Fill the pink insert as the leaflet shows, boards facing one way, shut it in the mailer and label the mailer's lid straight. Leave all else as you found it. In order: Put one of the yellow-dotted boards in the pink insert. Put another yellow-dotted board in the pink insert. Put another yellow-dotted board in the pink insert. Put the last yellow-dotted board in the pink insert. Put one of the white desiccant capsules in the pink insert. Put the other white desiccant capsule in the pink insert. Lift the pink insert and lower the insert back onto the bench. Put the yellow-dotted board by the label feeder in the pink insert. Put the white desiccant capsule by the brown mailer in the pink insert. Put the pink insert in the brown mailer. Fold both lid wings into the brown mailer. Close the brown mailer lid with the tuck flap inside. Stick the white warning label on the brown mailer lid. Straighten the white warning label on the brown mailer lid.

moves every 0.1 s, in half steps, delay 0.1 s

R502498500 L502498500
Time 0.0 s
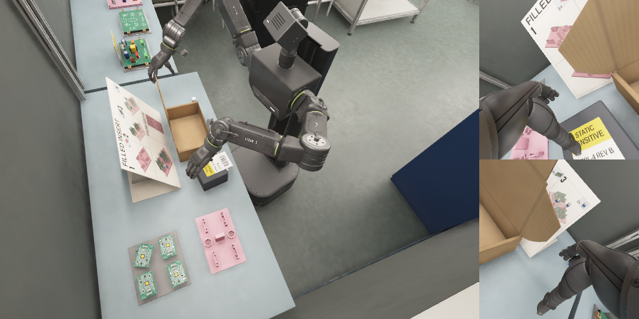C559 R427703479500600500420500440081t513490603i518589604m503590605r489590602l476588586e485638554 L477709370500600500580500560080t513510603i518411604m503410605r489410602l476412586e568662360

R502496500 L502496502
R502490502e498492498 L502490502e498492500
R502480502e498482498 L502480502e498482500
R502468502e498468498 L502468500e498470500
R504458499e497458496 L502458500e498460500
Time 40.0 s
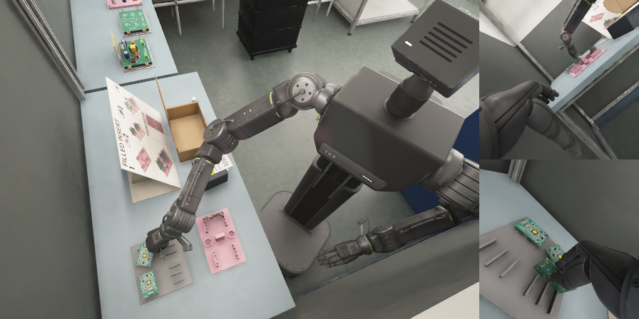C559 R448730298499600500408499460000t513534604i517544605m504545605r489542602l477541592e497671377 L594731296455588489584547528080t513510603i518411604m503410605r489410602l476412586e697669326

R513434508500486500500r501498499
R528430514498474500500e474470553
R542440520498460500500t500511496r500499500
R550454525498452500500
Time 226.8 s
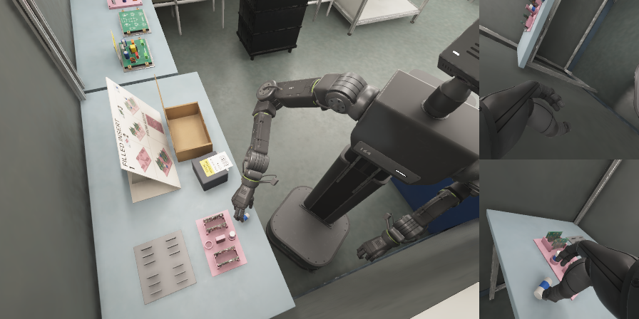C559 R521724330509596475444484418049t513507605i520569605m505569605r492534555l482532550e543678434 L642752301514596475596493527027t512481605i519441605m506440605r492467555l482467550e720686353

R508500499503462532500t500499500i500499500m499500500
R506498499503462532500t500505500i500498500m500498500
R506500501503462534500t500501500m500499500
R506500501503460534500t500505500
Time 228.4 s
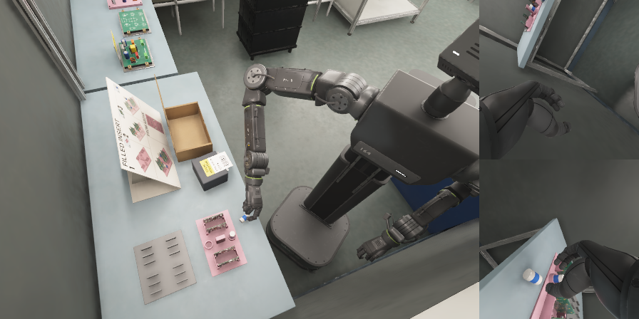C559 R523725331460586467543486411034t513516605i520562605m505563605r492534555l482532550e528659433 L642752301514596475596493527027t512481605i519441605m506440605r492467555l482467550e720686353

R507510503503464530500
R505528503502468526500
R505538503501476520500
R504530501502486512500
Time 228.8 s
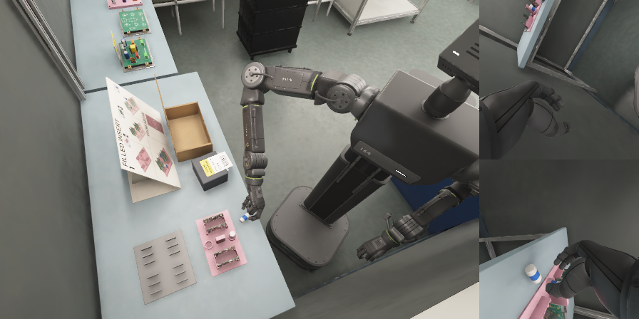C559 R523727331454579459562496422034t513516605i520562605m505563605r492534555l482532550e526656431 L642752301514596475596493527027t512481605i519441605m506440605r492467555l482467550e720686353

hold
R502502500500498502500
R502500500
hold
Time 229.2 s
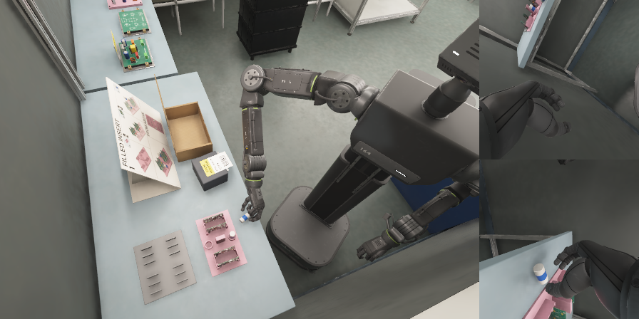C559 R523730331452576457567500426034t513516605i520562605m505563605r492534555l482532550e526657430 L642752301514596476596493527027t512481605i519441605m506440605r492467555l482467550e720686353

hold
R502510500
R502522500
R502530500
R502530500
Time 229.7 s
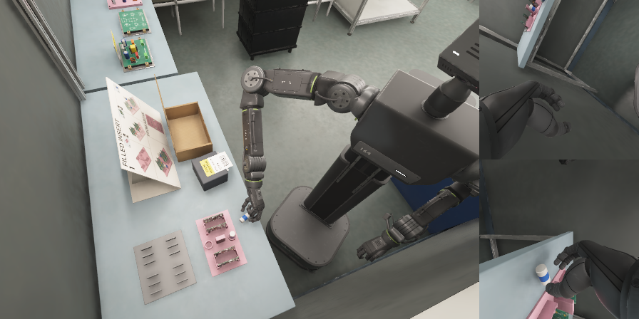C559 R523733331452576457567500426034t513516605i520562605m505563605r492534555l482532550e526658429 L642752301514596476596493527027t512481605i519441605m506440605r492467555l482467550e720686353

R502526500
R502524500
R502516500
R502510500
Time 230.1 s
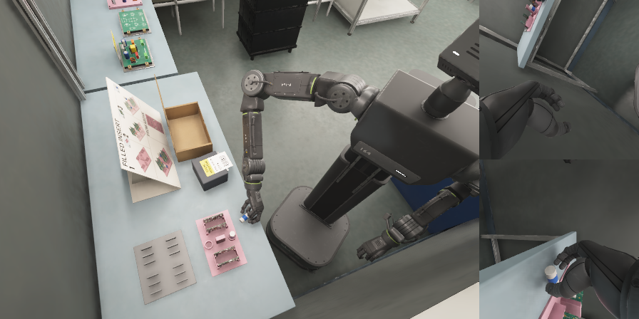C559 R523737331452576457567500426034t513516605i520562605m505563605r492534555l482532550e527661428 L642752301514596476596493527027t512481605i519441605m506440605r492467555l482467550e720686353

hold
hold
Rt500503500i500498500m500498500
Rt500506500i500496500m500495500
R500500500502500500500
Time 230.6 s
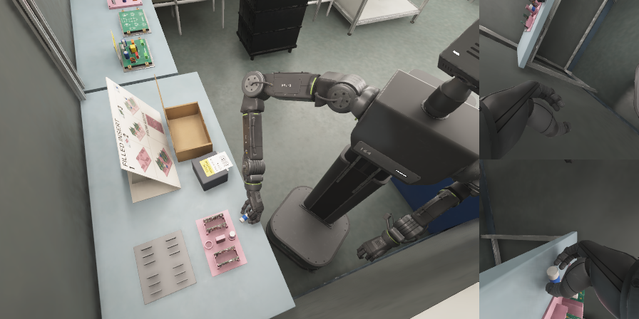C559 R524738331452576456567500426030t513518605i519561605m505561605r492534555l482532550e527662428 L642752301514596475596493527027t512481605i519441605m506440605r492467555l482467550e720686353

Rt500505500i501495500m500495500
Rt500505500i501495500m500495500
Rt500505500i501495500m500495500
Rt500504500i500495500m500495500
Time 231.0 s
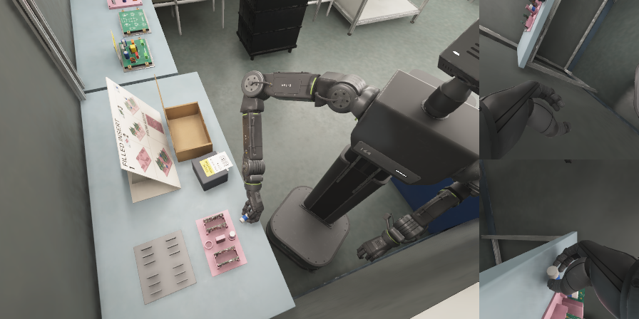C559 R524738331452577457567500426018t513524605i520556605m505555605r492534555l482532550e527662428 L642752301514596476596493527027t512481605i519441605m506440605r492467555l482467550e720686353

Rt500505500i500495500m500495500
Rt500503500i500494500m500495500
Rt500502500i500498500m500499500
Rt500507498i500497499m500498499
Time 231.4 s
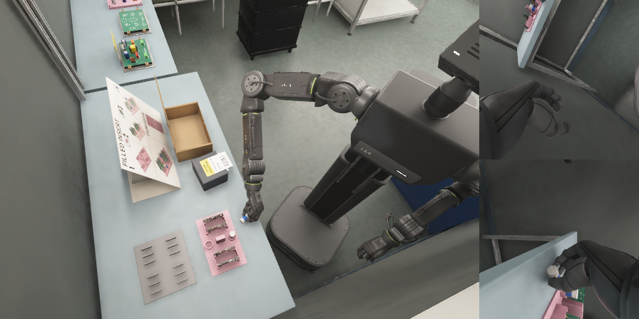C559 R524737331452577457567500426014t513525605i520553606m505551606r492534555l482532550e527662428 L642752301513596476596493527027t512481605i519441605m506440605r492467555l482467550e720686353

Rt501512496i499496498m500497498r500500498l500501498
R500500500t501514495i499494498m500495497l501500498
R500478500m500494497r500500498
R500452500500502500500i499492498m499493497r500500498l501500498
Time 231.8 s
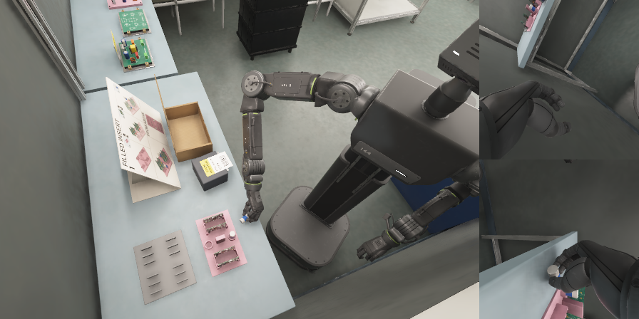C559 R523737331452577457567500426012t513528604i520554606m506552605r492534553l482533548e527662428 L642752301514596476596493527027t512481605i519441605m506440605r492467555l482467550e720686353

R502432498499506492500t501508497i499494498m499495498r500500498
R502428498497514482500t501508498r500500498l500500498
R501444496496520472500t501509498r500500498l500500498
R499466494493526467500i500495499m500496499r499500498
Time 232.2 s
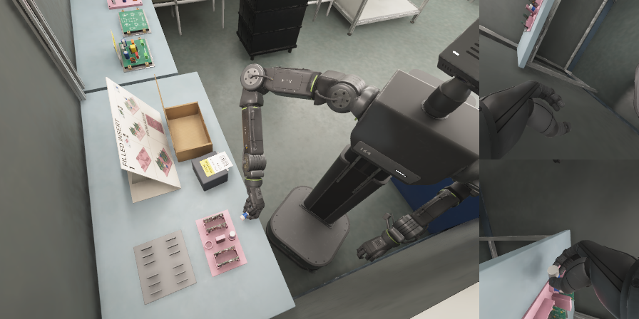C559 R523728331455579459564496423013t512527604i519553605m505551605r492534551l483533546e526657430 L642752301514596475596493527027t512481605i519441605m506440605r492467555l482467550e720686353

R497484494492528465500
R499494494492530463500r500501498l500501499
R499496494494530462500
R499498494494530462500
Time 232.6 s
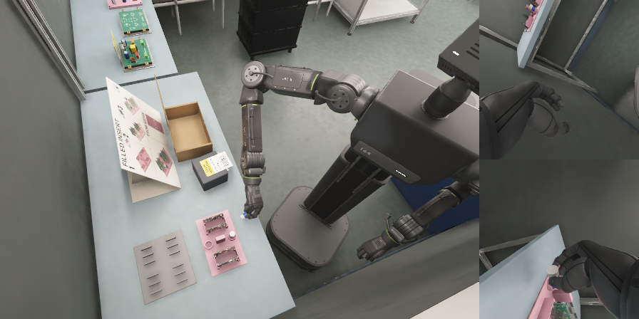C559 R523725330465586462548481414012t512527605i520553606m505551605r492534549l482533545e526655431 L642752301514596476596493527027t512481605i519441605m506440605r492467555l482467550e720686353

R497498496494530462500
R497498496494530462500r499501499l500501499
R497496496494530462500
R499496496492530463500
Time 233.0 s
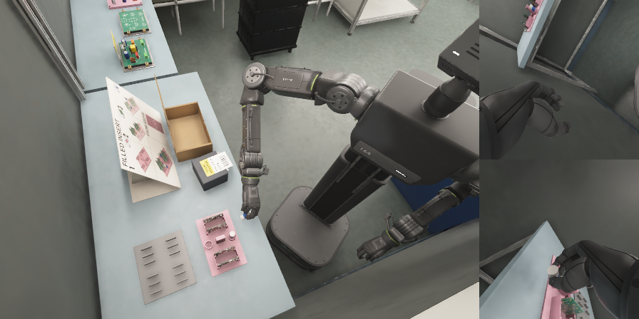C559 R523725330480591464525469408012t512527605i520553606m505551605r491536548l482535544e528658432 L642752301514596476596493527027t512481605i519441605m506440605r492467555l482467550e720686353

R499498496492532463500
R497498496494530462500
R497498496494530462500
R497498496494530462500
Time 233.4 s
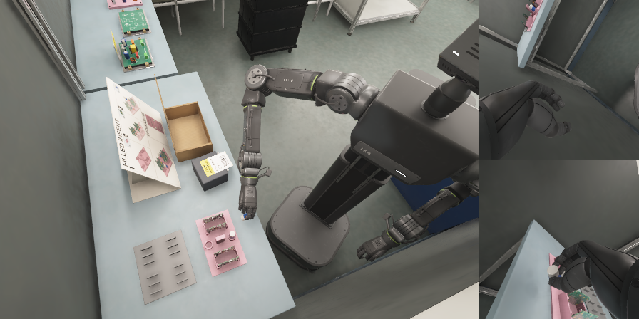C559 R523725329492593463505464407012t512527605i520553606m505551605r491536548l482535543e530661433 L642752301514596476596493527027t512481605i519441605m506440605r492467555l482467550e720686353

R497498496494530462500
R497498496494530462500
R498498498494530462500
R500500498494530462500
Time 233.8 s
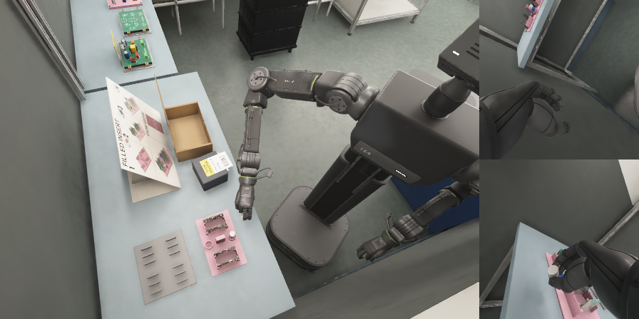C559 R523724329505592460481462409012t512527605i520553606m505551605r491536548l482535543e532664435 L642752301514596476596493527027t512481605i519441605m506440605r492467555l482467550e720686353

R500500498492532463500
R499500496492532463500t502510497i499494498
R498500498494532462500
R498500498494530462500
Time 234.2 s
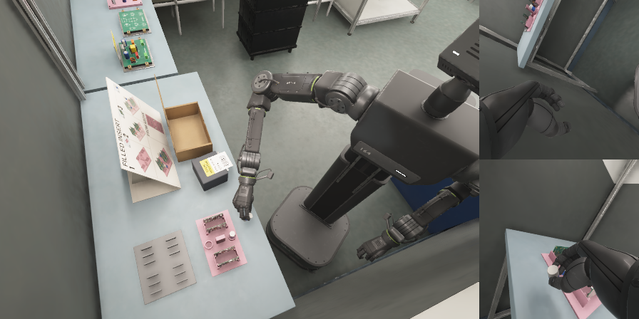C559 R523724328517588455457465416012t513527605i520553606m505551605r491536548l482535543e537670436 L642752301514596476596493527027t512481605i519441605m506440605r492467555l482467550e720686353

R498500498494530462500
R499500496494530462500
R500500498494530462500
R500500498494530462500
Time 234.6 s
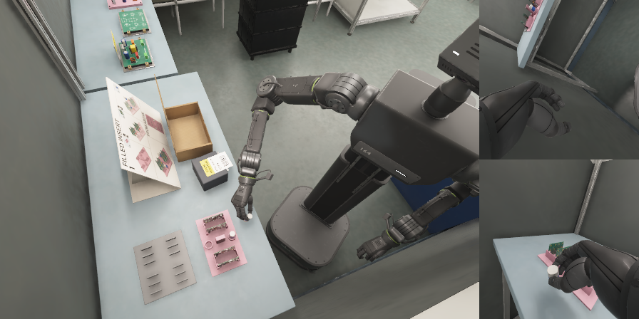C559 R523724327528581448437474426012t513527605i520553605m505551605r491536548l482535543e543676437 L642752301514596476596493527027t512481605i519441605m506440605r492467555l482467550e720686353

R500500498494530462500
R499502496494530462500
R501502496494530462500
R499506496494530464500
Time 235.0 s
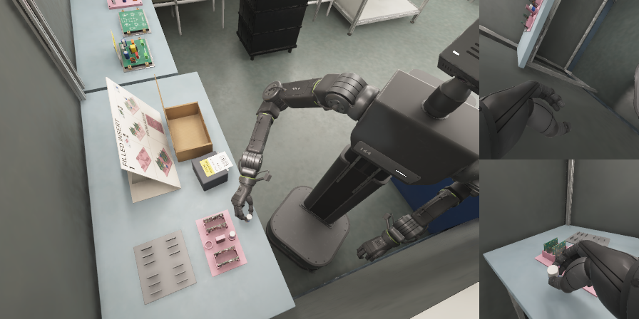C559 R523724327536571439420489441012t513527605i520553605m505551605r491536548l482535543e552684436 L642752301514596476596493527027t512481605i519441605m506440605r492467555l482467550e720686353

R502524498496524472500
R502542498497518480500
R502540500
hold
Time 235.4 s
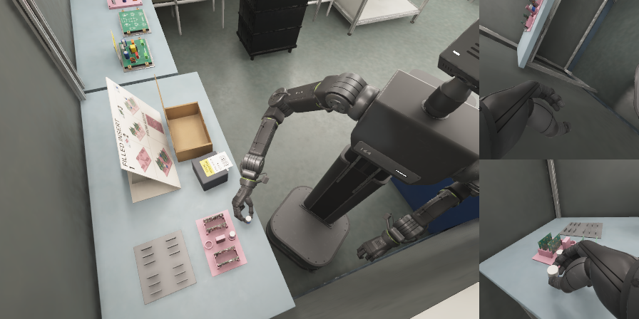C559 R523728326538565434413499450012t513527605i520553605m505551605r491536548l482535543e557688435 L642752301514596475596493527027t512481605i519441605m506440605r492467555l482467550e720686353

R500510500
hold
R502500500500500500500
hold
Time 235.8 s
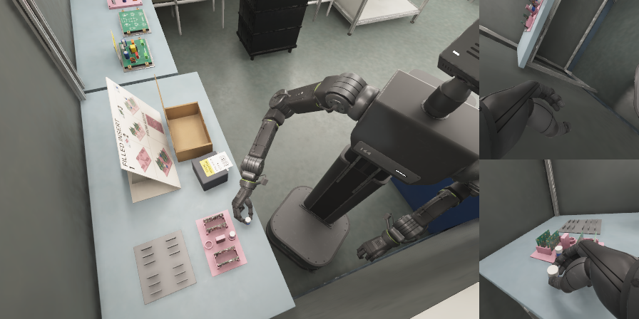C559 R523730326538564433413500451012t513527605i520553605m505551605r491536548l482535543e558689434 L642752301514596475596493527027t512481605i519441605m506440605r492467555l482467550e720686353

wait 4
R502502498505500503500
R502506498511500506500
R501510496513500508500
R502512498513500508500
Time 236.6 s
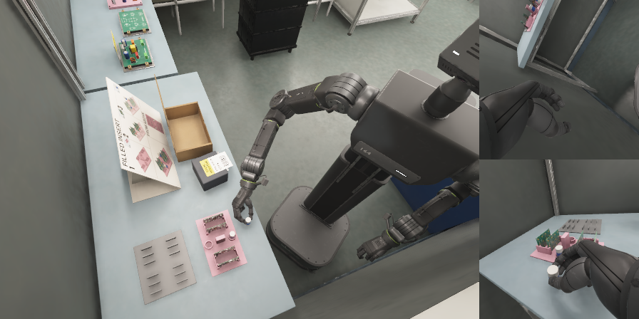C559 R523730326537566435413500451012t513527605i520553605m505551605r491536548l482535543e558690433 L642752301514596475596493527027t512481605i519441605m506440605r492467555l482467550e720686353

R502514498
R502514500505500503500
R502512500
hold
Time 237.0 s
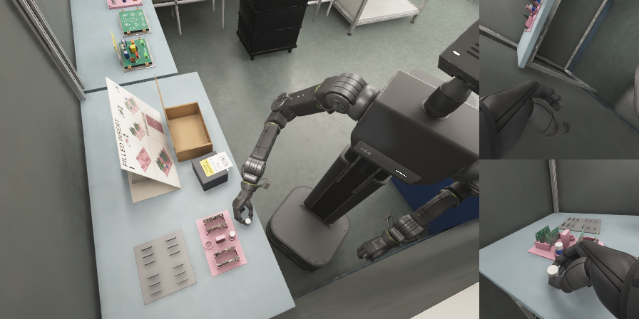C559 R523733326534571439413500451012t513527605i520553605m505551605r491536548l482535543e560692431 L642752301514596476596493527027t512481605i519441605m506440605r492467555l482467550e720686353

hold
hold
Rt501507498i499495499m500497499
Rt500502500i500498500m500499500
Rt500499500i500501500m500501500
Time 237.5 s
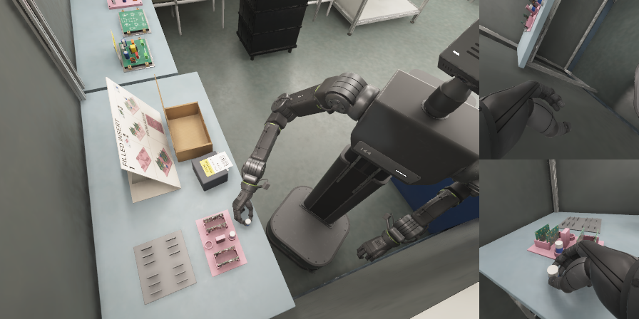C559 R523734326534571439413499451013t513526605i521554606m505551605r491536548l482535543e560692431 L642752301514596476596493527027t512481605i519441605m506440605r492467555l482467550e720686353

Rt500499500i500501500m500502500
Rt500498500i500502500m500503500
Rt500498500i500503500m500503500
Rt500494500i500505500m500506500r500500501l500500501
Rt500490500i500510500m500510500r500498503l500498502
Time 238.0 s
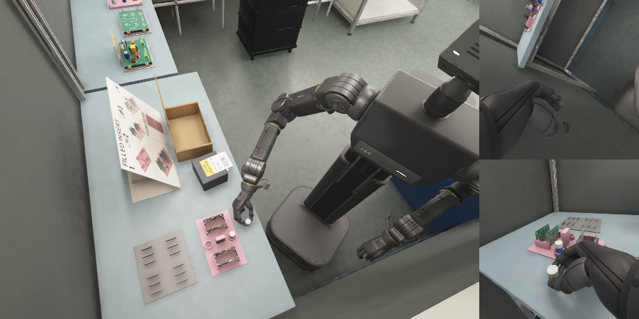C559 R523734326534571439413500451018t513524605i521556606m505554605r491536548l482535543e560692431 L642752301514596476596493527027t512481605i519441605m506440605r492467555l482467550e720686353

Ri499507500r500498505l501498503
Rl501498503
Rr500500503
Rr500501503
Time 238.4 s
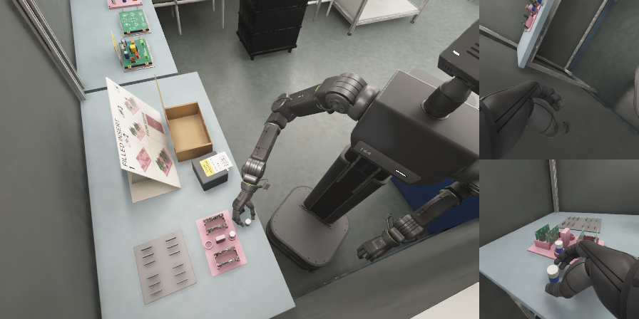C559 R523734326534571439413500451036t513515605i520564606m505563605r491534553l482532547e560692431 L642752301514596476596493527027t512481605i519441605m506440605r492467555l482467550e720686353

Rr500500502l500500501
Rr500500502l500500501
R500496500l500500501
R500486500r500500501l500500501
R500476500l500500501
R502464500
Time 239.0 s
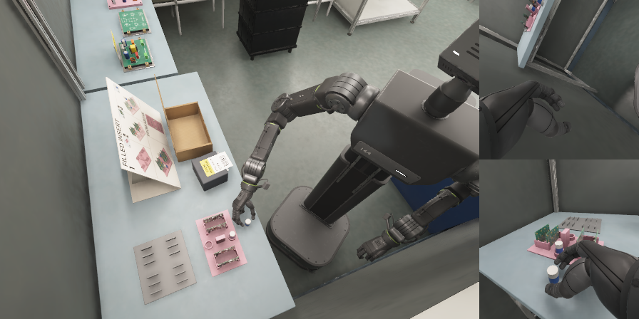C559 R523733326534571439413500451037t513515605i520564606m505563605r491534555l482532548e560692431 L642752301514596476596493527027t512481605i519441605m506440605r492467555l482467550e720686353

R502454500l501500501
R502446500
R502442500
R500456500
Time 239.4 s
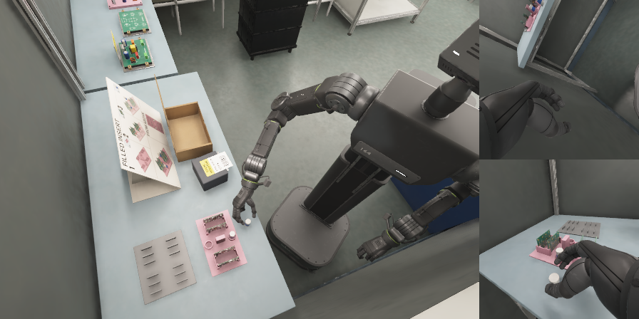C559 R523727326534571439413500451037t513515605i520564606m505563605r491534555l482532550e560691432 L642752301514596476596493527027t512481605i519441605m506440605r492467555l482467550e720686353

hold
hold
hold
hold
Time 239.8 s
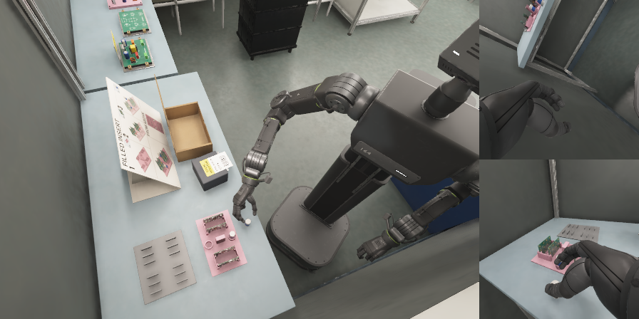C559 R523721326534571439413500451037t513515605i520564606m505563605r492534555l482532550e559690433 L642752301514596475596493527027t512481605i519441605m506440605r492467555l482467550e720686353

R502496498505488509500
R501494496513478518500
R503492493516468524500
R503492493518466526500
R503492493518464527500
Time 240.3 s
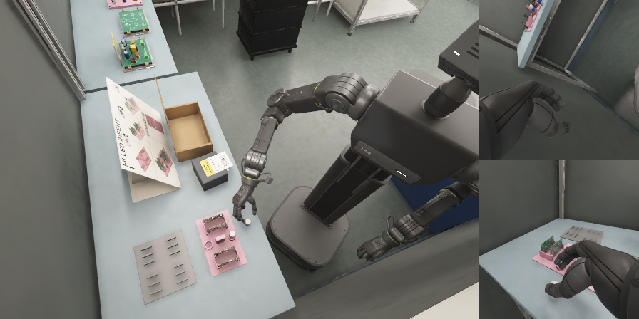C559 R523721326534577446418496443037t513515605i520564606m505563605r492534555l482532550e554688433 L642752301514596475596493527027t512481605i519441605m506440605r492467555l482467550e720686353

R503492493518464527500
R503492495520464527500
R503492495520466527500
R503492495520466527500
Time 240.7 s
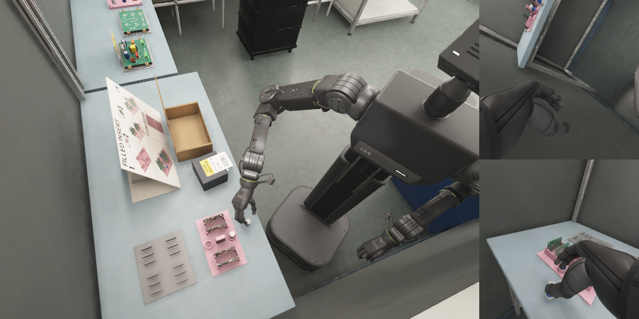C559 R523720325531587461432491427037t513515605i520564606m505563605r492534555l482532550e545682432 L642752301514596475596493527027t512481605i519441605m506440605r492467555l482467550e720686353

R503492495518464526500
R503492495518464526500
R505492495518464527500
R505492493518464527500
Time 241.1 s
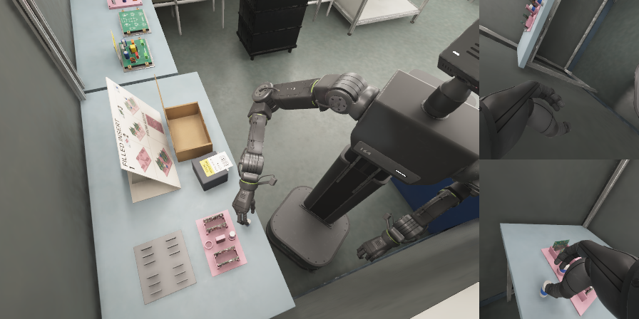C559 R524719325523594476450491414037t513515605i520564606m505563605r492534555l482532550e538677429 L642752301514596475596493527027t512481605i519441605m506440605r492467555l482467550e720686353

R505492493518464527500
R505494495518464526500
R507498495518466526500
R505518495516470524500
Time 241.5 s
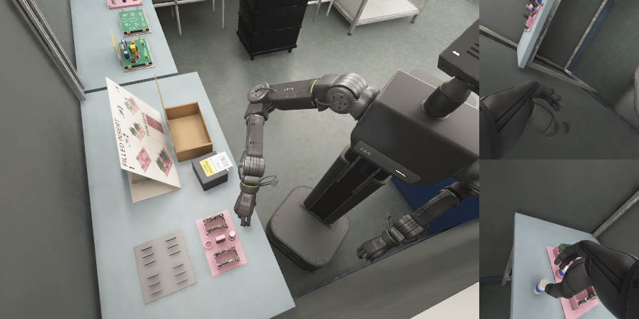C559 R524719324511599490469494405037t513515605i520564606m505563605r492534555l482532550e533674425 L642752301514596475596493527027t512481605i519441605m506440605r492467555l482467550e720686353

R506538497513476518500
R504538497508484511500
R504524499505492505500
hold
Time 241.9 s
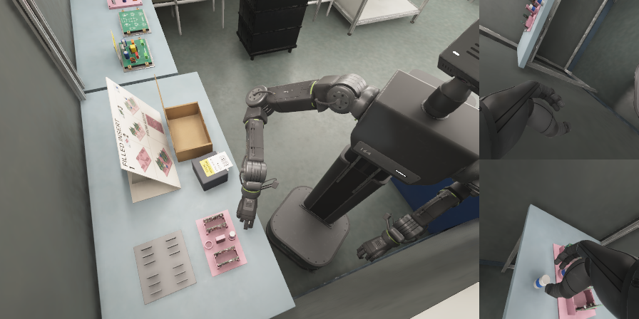C559 R524723324501600499484499401037t513515605i520564606m505563605r492534555l482532550e532675422 L642752301514596476596493527027t512481605i519441605m506440605r492467555l482467550e720686353

hold
hold
R502516500
R502534502500502502500
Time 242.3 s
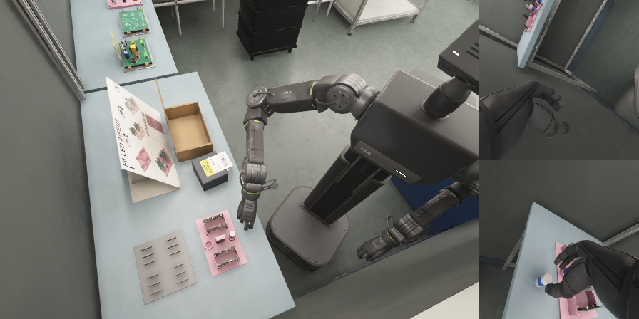C559 R524724324500600500485500401037t513515605i520564606m505563605r492534555l482532550e532676421 L642752301514596476596493527027t512481605i519441605m506440605r492467555l482467550e720686353

R502548502
R502548502
R502534502
hold
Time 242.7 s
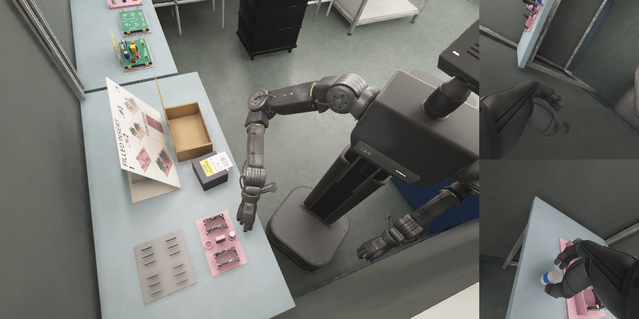C559 R524731324500600500484500401037t513515605i520564606m505563605r492534555l482532550e534678421 L642752301514596476596493527027t512481605i519441605m506440605r492467555l482467550e720686353

hold
R500500500
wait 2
Rt500507500i500493500m500495500
hold
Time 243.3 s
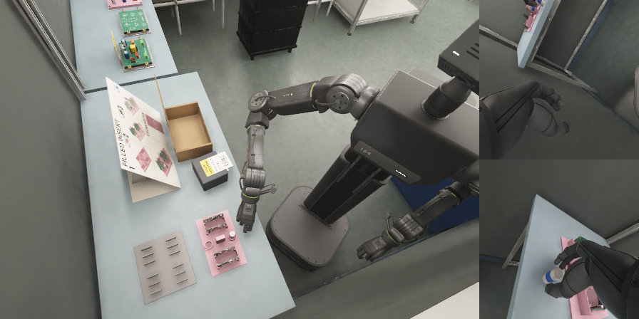C559 R524733324499600500484500401037t513515605i520564606m505563605r492534555l482532550e535679421 L642752301514596476596493527027t512481605i519441605m506440605r492467555l482467550e720686353

Ri500493500m500495500
Rt500506500i500493500m500495500
Rt500506500i500493500m500495500
Ri500493500m500495500
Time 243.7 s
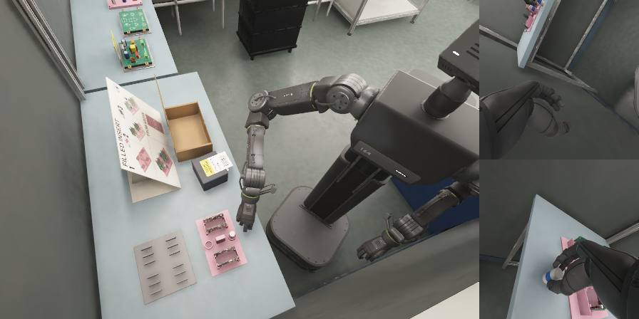C559 R524733324499600500484500401023t513522605i520556606m505558605r492534555l482532550e535679421 L642752301514596476596493527027t512481605i519441605m506440605r492467555l482467550e720686353

Rt500506499i500493499m500495499
Rt500502499i500498499m500495500
Rm500495500
Rt500504499i500497499m501500500
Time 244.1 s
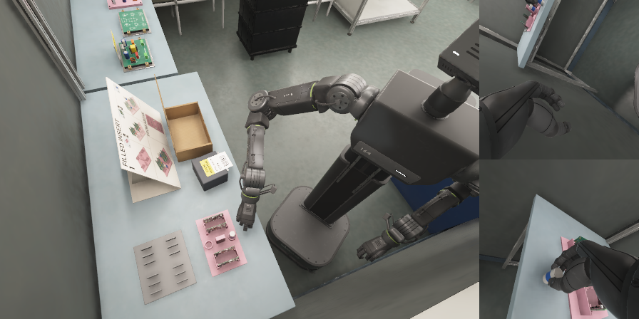C559 R524733324499600500484500401013t512525605i520550606m505552605r492534555l482532550e535679421 L642752301514596476596493527027t512481605i519441605m506440605r492467555l482467550e720686353

Rt501509498i499494499m500499499r500500499l500501500
Rt501512497i499493498m500498498r500500497l500500498
R502484500
R500456500m500496498l501500498
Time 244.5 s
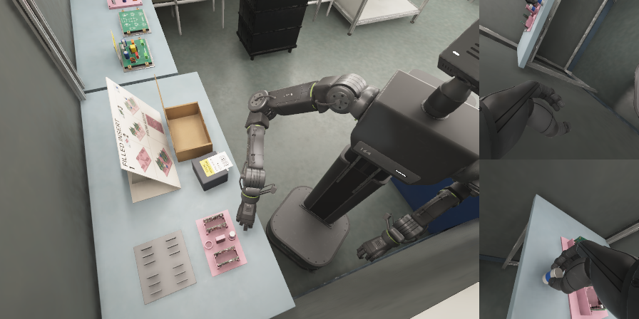C559 R524733324499600500484500401012t512526605i520550606m505552605r492534555l482533549e535679421 L642752301514596476596493527027t512481605i519441605m506440605r492467555l482467550e720686353

R493426495r500500498l501501498
R482402487r500500498
R462394476t502511497r500500498l500500498
R435398462r500500498l500500498
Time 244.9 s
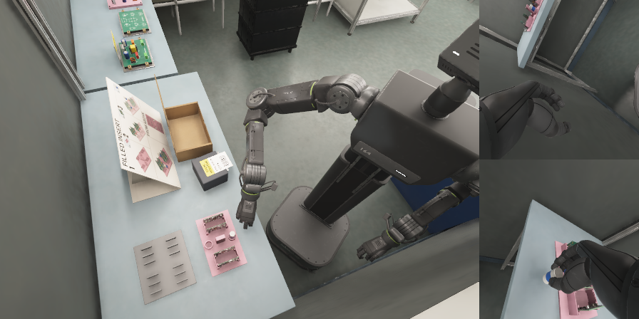C559 R523723324499600500484500401012t512526605i520550606m505551605r492534552l483533547e532676421 L642752301514596476596493527027t512481605i519441605m506440605r492467555l482467550e720686353

R413416447r500500498
R395438435t502512497i498493498r500500498l500501498
R386468431t502513496m500495498r500501498
R384500431t502514496i498492498
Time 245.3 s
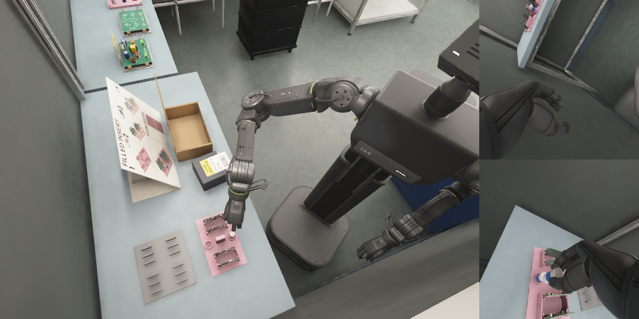C559 R510709316500600500484500401012t512526605i520550606m505551605r492534550l482533544e526673412 L642752301514596475596493527027t512481605i519441605m506440605r492467555l482467550e720686353

R395534437l500501499
R420568452t502513496r500501499
R446588468
R473594484
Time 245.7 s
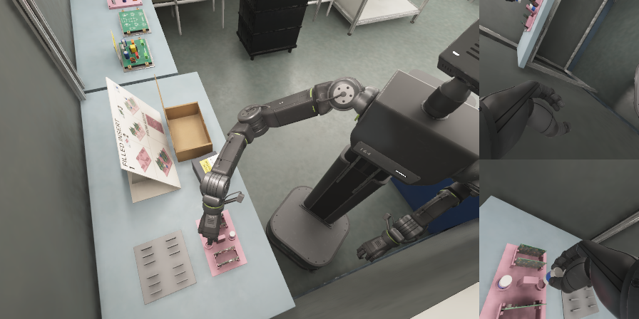C559 R491714305501600501485501401011t512527605i520550606m505551605r492535548l482535543e525675393 L642752301514596476596493527027t512481605i519441605m506440605r492467555l482467550e720686353

R489576496
R498548500
hold
hold
